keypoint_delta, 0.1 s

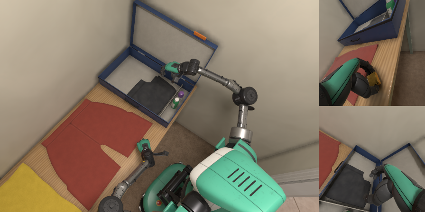R 178 927 637, -1 100 1, -73 -1 68, 53, tips 15 13 125, 23 81 125, 6 81 126, -10 40 66, -21 40 59. L 82 1233 297, 0 100 1, 23 0 -97, 36, tips 15 -21 124, 23 -71 125, 7 -71 125, -10 -41 58, -21 -41 52. Base. Camera 1265, 12 89 43, 99 -14 0

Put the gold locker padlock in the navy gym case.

Rt500500500i500500500m500500500r500500500l500500500 L500489500496501515503501486t501488498i499506499m500506499r500499498l500500500 B500500500
